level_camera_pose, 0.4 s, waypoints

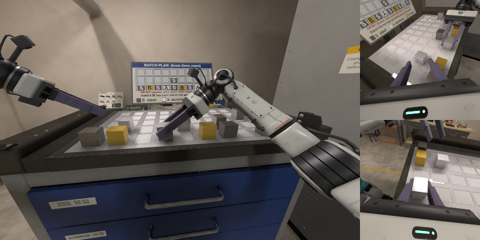R -64 170 382, -78 62 -9, -13 -1 99, 42. L -274 103 398, 60 57 56, 69 0 -73, 60. Base. Head 2 19. Camera 448, 0 33 95, 100 0 0
R484542346422562491487499599042 L432526350560557556569500427060 B500500500 E500500

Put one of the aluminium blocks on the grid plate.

R483543344420560490487500599032 L431526349
